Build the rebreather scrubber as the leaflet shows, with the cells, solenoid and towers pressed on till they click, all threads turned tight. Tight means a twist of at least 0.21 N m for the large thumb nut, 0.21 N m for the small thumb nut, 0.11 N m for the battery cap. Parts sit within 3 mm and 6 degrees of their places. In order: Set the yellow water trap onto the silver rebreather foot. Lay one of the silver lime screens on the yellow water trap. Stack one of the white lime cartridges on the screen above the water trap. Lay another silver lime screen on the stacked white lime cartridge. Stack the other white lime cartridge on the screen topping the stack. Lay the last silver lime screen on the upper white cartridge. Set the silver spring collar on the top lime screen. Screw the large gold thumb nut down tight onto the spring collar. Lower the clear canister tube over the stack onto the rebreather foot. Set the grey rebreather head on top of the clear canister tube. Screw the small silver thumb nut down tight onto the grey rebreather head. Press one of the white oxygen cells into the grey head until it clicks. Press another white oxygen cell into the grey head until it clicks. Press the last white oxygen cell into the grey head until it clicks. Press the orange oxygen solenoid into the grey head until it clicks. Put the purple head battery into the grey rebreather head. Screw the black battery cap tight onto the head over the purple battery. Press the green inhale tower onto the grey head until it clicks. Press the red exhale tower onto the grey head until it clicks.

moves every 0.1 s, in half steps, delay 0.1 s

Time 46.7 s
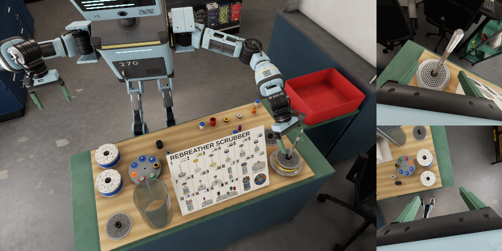C552 R361675418509597476407500463106e298654469 L603724398536576446418499443106e568678503

R524532480500476500500 L439394507
R521538484500476500500 L425406510
R519538485500476500500 L413422511
R519538487500474500500 L399436512
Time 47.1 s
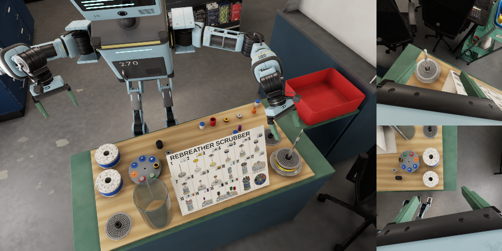C552 R366682414513597478415499447106e300657466 L589702400536576446417499444106e569672505

R517538489500474500500 L389450513500502500500
R515536489500474500500 L380468515502508502500
R513536491500476500500 L377480514504514504500e495490484
R513536493500476498500e502508496 L375492514506522504500
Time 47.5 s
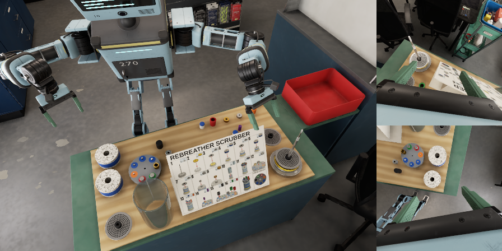C552 R370690411517597481428499431106e301661464 L564692403533577445415499447106e569670503

R511536493500474500500 L373502514508528503500
R509536493500474500500 L373512514508532503500
R508538495500476500500 L373518514508534505500
R508538497500476500500 L372522516510536505500e485502465
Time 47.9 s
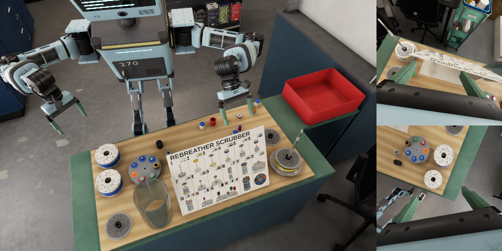C552 R372698410520597485442500418106e302663463 L537693406520580444406499466106e567671497

R508538497500474500500 L372524518510538503500e481504460
R506538496500474500500 L374528518510538503500e477508454
R506538496500474500500 L376534516510540503500e472510450
R506538496500476500500 L378536517512542501500e466512445
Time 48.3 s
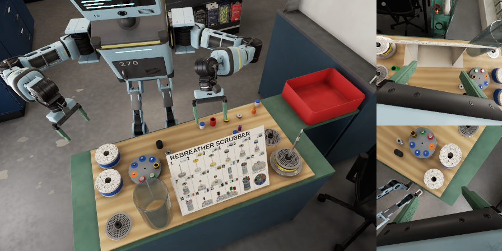C552 R374705409522597489457499410106e302666462 L512698410505584446401499490106e563672490

R506534496500476500500 L378532519510542499500e462512443
R504540498500474500500 L378538521510542499500e453516438
R504540498500474500500 L378538519510542499500e449516438
R504538498500476500500 L378538517510544497500
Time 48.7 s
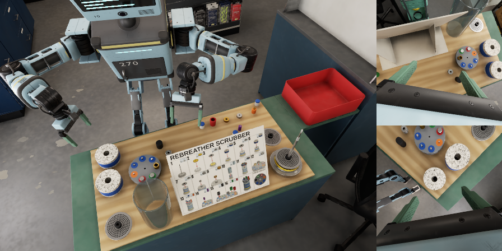C552 R375715408524597494478499402106e304670461 L482707414488588455403499525106e552675474

R504542498500476500500 L380538517510544497500
R502542498500474500500 L382538517510542497500
R502542500500474500500 L382540515508542495500
R502542500500476500500 L382542515508540495500e414514445
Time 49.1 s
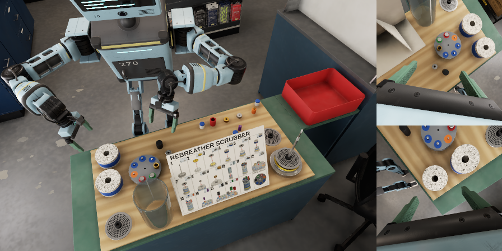C552 R376724408524597499497500400106e305674459 L455715417477592468417499555106e535680460

R502544500500476500500 L385544513508538495500e410512451
R502546500500476500500 L387544511506538494500e401512456
R502546500500478500500 L387546509505538492500
R500544500500480500500 L389550505504536494500
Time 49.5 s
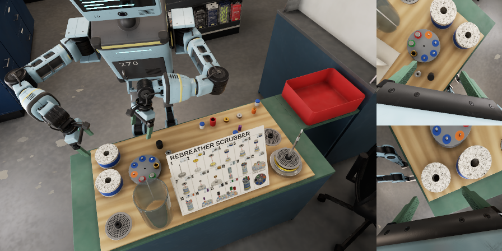C552 R376734408524597504516500401106e307679458 L430725420474595481436499577106e514683450

R500544502500480500500 L390556501504534494500
R500544502500480500500 L396560494502530494500
R500544500498484500500 L407564489502526494500
R502536500498490500500e506508496 L429562482500520496500
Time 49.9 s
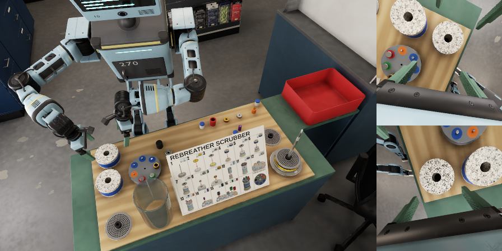C552 R376744408523597507531500405106e309683457 L406738419475596490457498590106e490688448

R504526502500494500500 L455552480500514498500
R504516502 L479536484
R502510500 L495524492
L498512496
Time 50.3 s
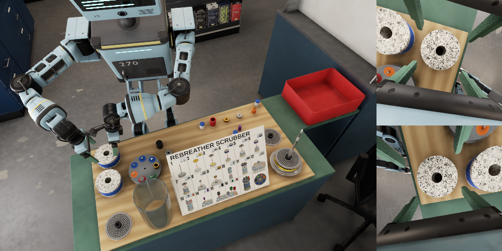C552 R377749408523597508534500406106e310684457 L398748416476597493466498594106e481692449

hold
R500500500
hold
hold
R500520500 L502522498
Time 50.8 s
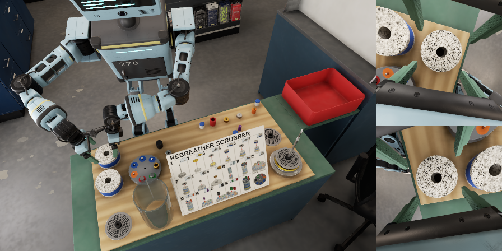C552 R377749408523597508534500406106e310684457 L397749416476597493465498594106e481692449

R500542500 L502544498498500498500
R500556500498500498500 L500558498e491520507
R500558500 L498558500
R498550500 L500550500
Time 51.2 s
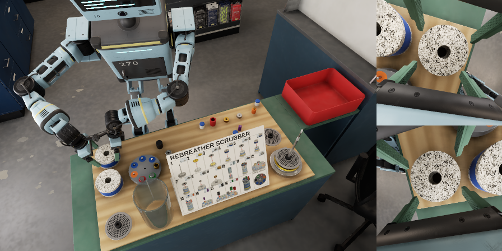C552 R377760408523597507534499406106e311689457 L397760415477597492465499594106e479697451

R500538500 L500540500
R500524500 L500524500
R500512500 L500512500
hold
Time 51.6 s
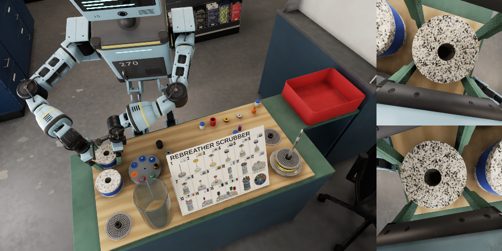C552 R377766408523597507534499406106e312692457 L398766415477597492465499594106e478700452

hold
hold
R500500500500500500496 L500500500500500500496
hold
R500500500500500500496 L500500500500500500496
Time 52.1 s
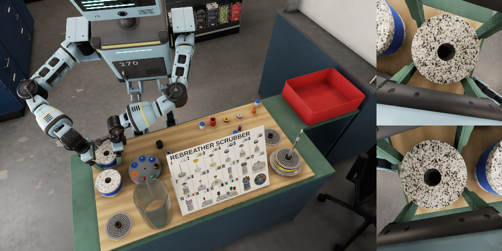C552 R377766408523597507534499406102e312692457 L398766415477597492465500594102e478700452

hold
R500500500500500500496 L500500500500500500496
hold
R500500500500500500496 L500500500500500500496
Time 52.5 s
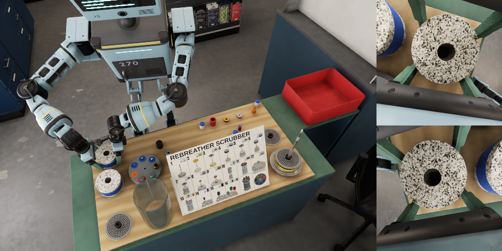C552 R377766408523597507534499406094e312692457 L398766415477597492465500594094e478700452

hold
R502500500500500500496 L498500500500500500496
hold
R504500500500500500496 L498500500500500502496
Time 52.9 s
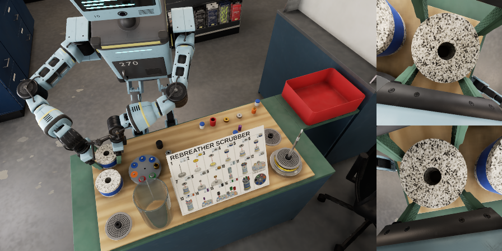C552 R376766408523597507534499406090e312691457 L398766415478597492465500594090e478700452

hold
R506500502500500498496 L496500500500500502496
hold
R506500502502498498496
L496500500500500502506
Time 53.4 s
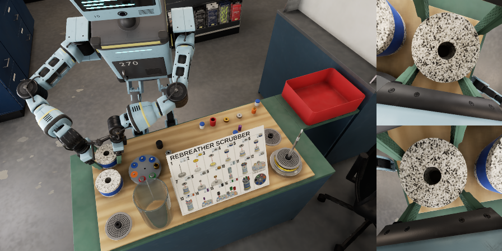C552 R376766408523597507533499406088e312691457 L398766415477597492465500594089e479700452

hold
R508486503 L496486500
R508460503 L494460500500500500506
R510430501500500498506e492466495 L494428496
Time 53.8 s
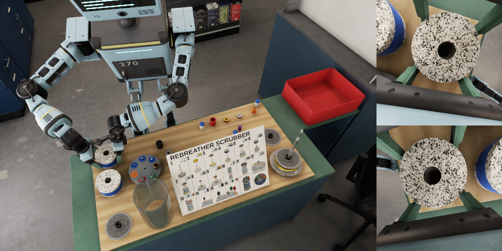C552 R376763408522597507534499406088e311690457 L398763416478597493465499594088e479698451

R512408499e492456493 L494406496
R516398495 L499396492
R521394490 L501392486500500504506e511442483
R525396486 L506394480
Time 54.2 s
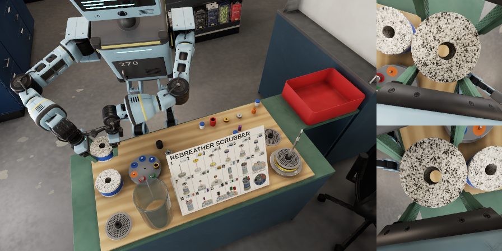C552 R377742406522597507534499406088e310681456 L400743414479597493465499594088e482688448

R532398480500500496506 L510396477
R536400475 L514398471498500506500
R540402471e537458469 L519400467
R545406465e545454465 L523402462
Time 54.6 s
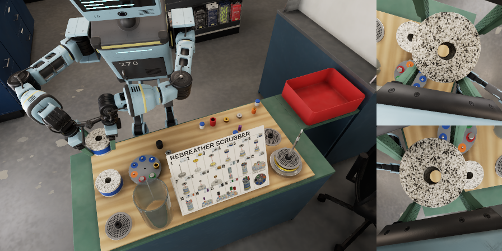C552 R381724401522597507533499406088e313676452 L404724409478597493465499594088e484680446

R547408462 L528406456
R551412458 L530410454
R554414456 L532412450e502446500
R556416454 L534414450
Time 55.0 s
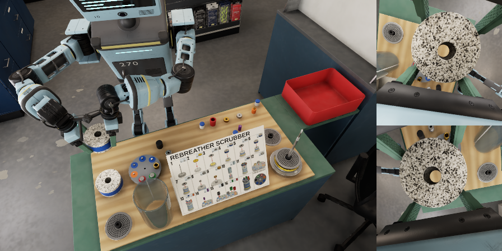C552 R391703391522597507533499406088e328664443 L413703398478597493466499594088e486666445

R556416454 L534414450
R551422458 L530422452
R547432464 L525430458
R540444471 L519442467498498504506
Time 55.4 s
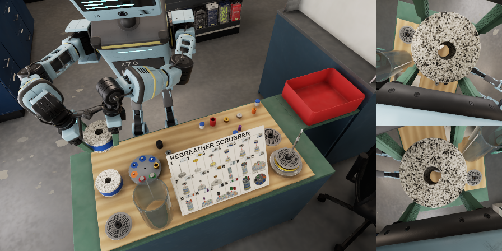C552 R398688382522597507533500406088e341657439 L421688390478597493466499594088e485659446

R534458481 L510456477
R525472490 L503472484
L495486492
R512494503
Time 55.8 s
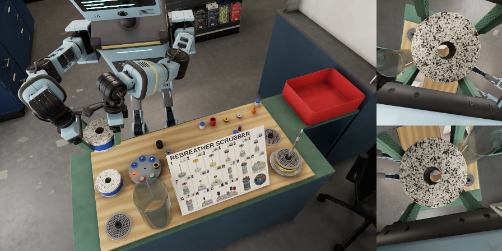C552 R402681378522597507533499406087e354651438 L425681385478597492466500594088e481652447

hold
R512496505500498498500
hold
R514496505
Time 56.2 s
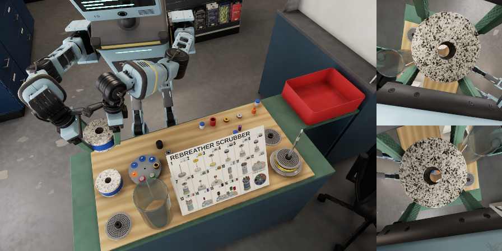C552 R402681378521597507533499406087e354651438 L425681385478597492466500594088e481652447

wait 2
B501501501
B503504506
L492496499 B506508512
B509513519
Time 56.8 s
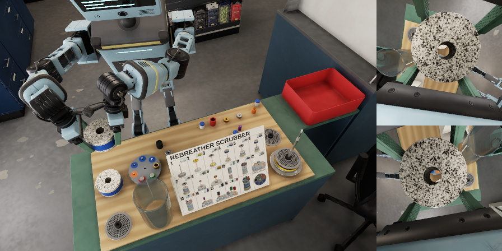C552 R405681377521597507535499406087e357651435 L427681385478597492465500594088e484652447

B512517525
B515521531
B517525536
B519529541
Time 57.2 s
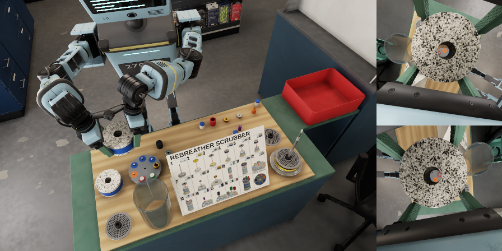C552 R427681371521597509542499409087e377651424 L449681380479597490457500590088e502652448

B521531545
B523534548
B524536551
B524537553
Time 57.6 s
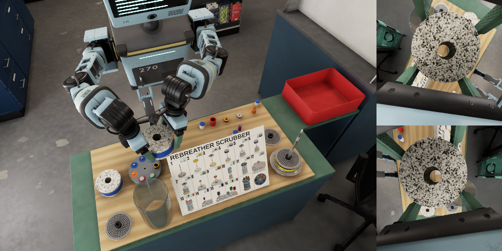C552 R466681365519597512554499416087e410651410 L486681377480597487445500584088e530652452

B525538555
B525539556
R509496509 B525539556
B525538554
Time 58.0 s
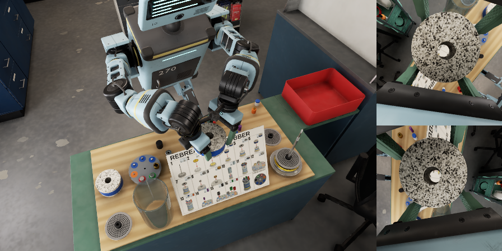C552 R513681365517597515568500427087e450651401 L531681381482597484432499573088e562652462

B525537553
B523535550
B522533547
B520530544
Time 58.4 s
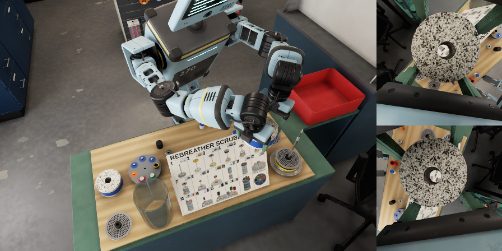C552 R553681371514597517578500437087e480651398 L568681390485597482422499563088e583652472

B519527540
B516524535
B514520529
B511516523
